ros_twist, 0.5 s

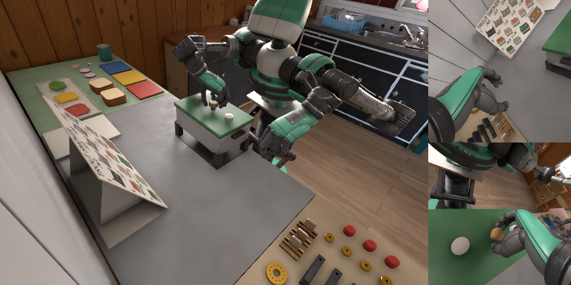R 460 74 196, 1 0 -100, -83 56 0, 41, tips 15 19 124, 24 74 125, 6 75 125, -10 40 66, -21 39 59. L 485 405 230, 0 0 -100, -97 26 0, 45, tips 15 -17 124, 24 -77 125, 6 -76 126, -10 -40 66, -21 -39 60. Base. Camera 904 668 638, -47 -60 -65, -82 57 7

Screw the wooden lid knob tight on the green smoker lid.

right_twist: {linear: {x: -0.001, y: -0.001, z: 0.002}, angular: {x: 0.00, y: 0.02, z: 0.68}}
right_gripper: {position: 0.041}
right_thumb: {thumb_x: 0.000, thumb_y: 0.000, thumb_z: 0.000}
right_index: {index_x: 0.000, index_y: 0.000, index_z: 0.000}
right_middle: {middle_x: 0.000, middle_y: 0.000, middle_z: 0.000}
right_ring: {ring_x: 0.000, ring_y: 0.000, ring_z: 0.000}
right_little: {little_x: 0.000, little_y: 0.000, little_z: 0.000}
left_twist: {linear: {x: 0.000, y: 0.000, z: 0.000}, angular: {x: 0.00, y: 0.00, z: 0.00}}
left_gripper: {position: 0.044}
left_thumb: {thumb_x: 0.000, thumb_y: 0.000, thumb_z: 0.000}
left_index: {index_x: 0.000, index_y: 0.000, index_z: 0.000}
left_middle: {middle_x: 0.000, middle_y: 0.000, middle_z: 0.000}
left_ring: {ring_x: 0.000, ring_y: 0.000, ring_z: 0.000}
left_little: {little_x: 0.000, little_y: 0.000, little_z: 0.000}
cmd_vel: {linear: {x: 0.000, y: 0.000}, angular: {z: 0.000}}
